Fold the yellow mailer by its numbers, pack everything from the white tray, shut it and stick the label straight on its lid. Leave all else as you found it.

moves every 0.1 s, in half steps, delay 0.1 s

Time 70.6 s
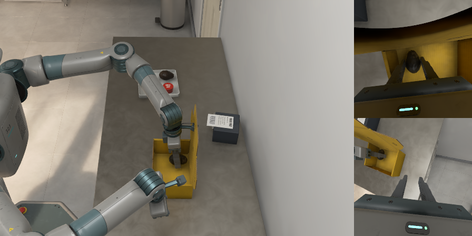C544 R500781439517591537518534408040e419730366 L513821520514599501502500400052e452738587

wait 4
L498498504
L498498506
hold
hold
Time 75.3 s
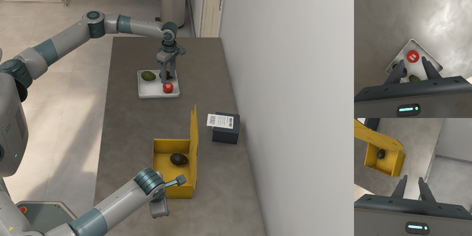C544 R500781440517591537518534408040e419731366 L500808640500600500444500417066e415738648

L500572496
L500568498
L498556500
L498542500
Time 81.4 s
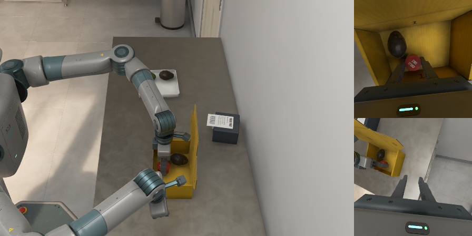C544 R500782439517591537518534408040e419731366 L498823512500600500501500400053e453738583

L498496502500500500509
L498486502
L498440504
L497390510
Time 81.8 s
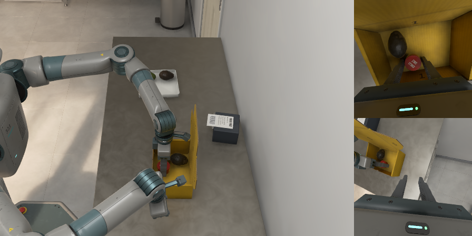C544 R500782439517591537518534408040e419731366 L498822512500600500501500400062e453737583

L492362542e482426533
L483368579e470426568
L477408623e462450604
L471450655500502500500e452474629
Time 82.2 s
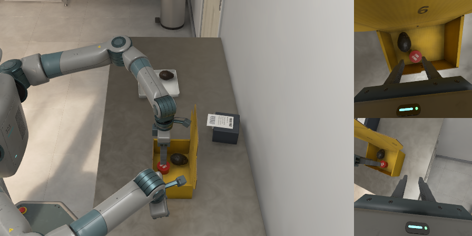C544 R500781439517591537518534408040e419730366 L497805517500600500501500400062e450728588

L470480673e446494639
L467494680500504502500e438504641
L467498680e430512638
L465500680502504502500e424514630
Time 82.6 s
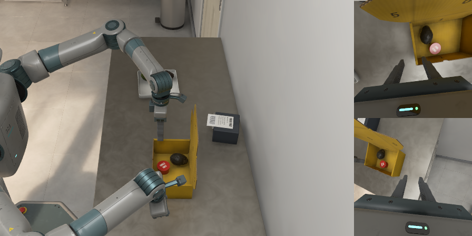C544 R500781439517591537518534408040e419731366 L493799542501600500500500400062e442724610

L467502680502504500500e419518623
L467502680502504500500e415518615
L467502680500504500500e412520607
L467502680500504500500e410522599
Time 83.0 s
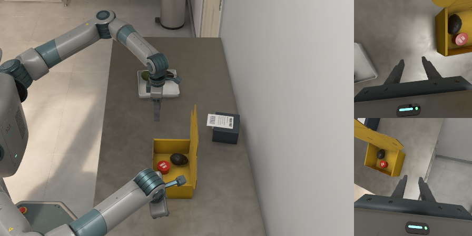C544 R500781439517591537518534408040e419731366 L489799571500600500497500400062e428727632

L467502680500504500500e411526589
L467500680502504500500e411522579
L467502680502504500500e412522571
L465502680502504500500e414522563
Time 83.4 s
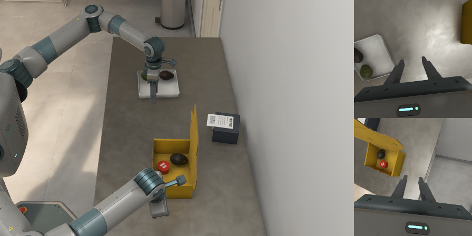C544 R500781440517591537518534408040e419731366 L484799600500600499495499400062e413730648

L466504678e423524554
L468506678502504500500e427524546
L468512676e436526538
L470520671502504500500e444524531
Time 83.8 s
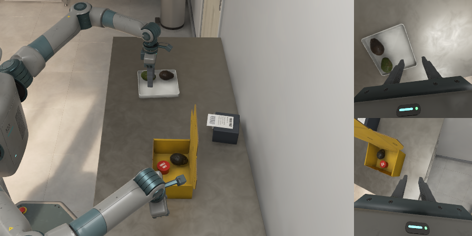C544 R500781440517591537518534408040e419731366 L479800632500600499493499400062e396735660

L471526651
L475528625
L483520581
hold
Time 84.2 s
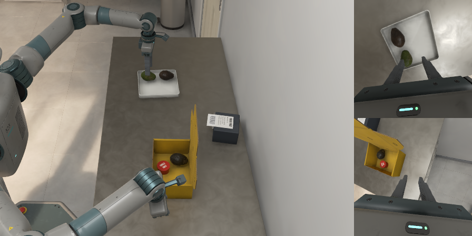C544 R500781440517591537518534408040e419731366 L475804654500600499491499400062e390738663

hold
L498498502
hold
hold
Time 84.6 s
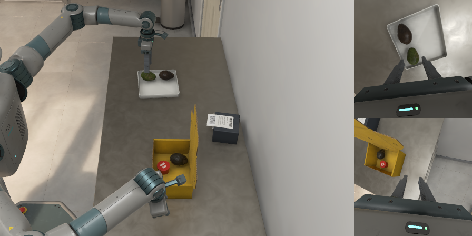C544 R500781440517591537518534408040e419731366 L474806659500600500491500400062e389739663

hold
hold
L498496496
hold
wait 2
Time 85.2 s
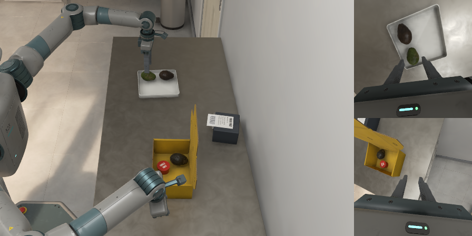C544 R500781440517591537518534408040e419731366 L474806659500600500491500400062e389739663

L500498498
hold
hold
L496528498500498500500
L496556498500496500500
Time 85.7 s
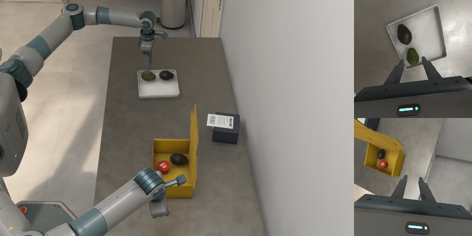C544 R500781440517591537518534408040e419731366 L475806659500600500491500400062e389739663

L496572500
L498568500
L498556500
L498542498
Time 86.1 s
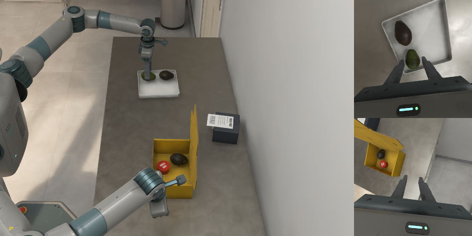C544 R500781440517591537518534408040e419731366 L475816659500600500493500400062e389742663

L496526498
hold
hold
hold
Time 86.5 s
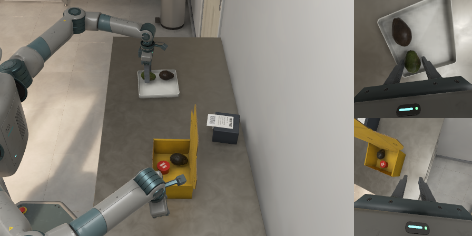C544 R500781440517591537518534408040e419731366 L474821659500600500493500400062e389744664

hold
L500496500500500500497
hold
L498496500500500500497
L498498498
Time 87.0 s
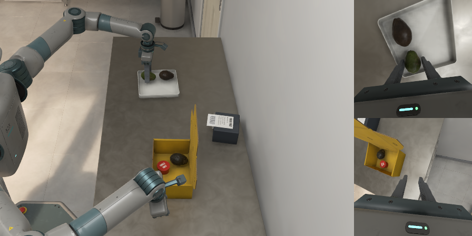C544 R500781440517591537518534408040e419731366 L475821659500600500493500400056e390744664

L498498498500500500497
hold
L498498498500500500497
hold
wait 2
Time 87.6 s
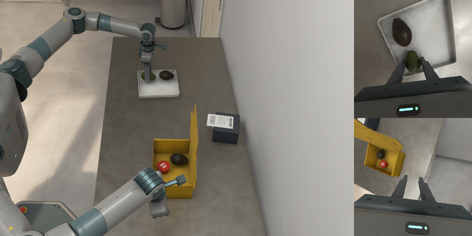C544 R500781440517591537518534408040e419731366 L474821659500600500493500400053e390744663

L498442496e504474496
L501390486500500500497
L507364446500502498500
L512378403502506498500
L518418361502512498500
